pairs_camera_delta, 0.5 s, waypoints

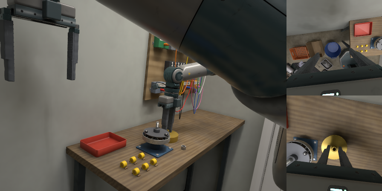R 110 163 909, -10 98 18, 64 -8 76, 36. L -233 -47 456, -9 98 18, 62 -8 78, 128. Base. Camera 349, 9 -98 -18

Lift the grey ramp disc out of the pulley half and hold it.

R: position x=+4 y=-72 z=-21 grip=+1 | L: position x=+0 y=+0 z=+0 | base forward=+0 left=+0 turn_left=+0.0
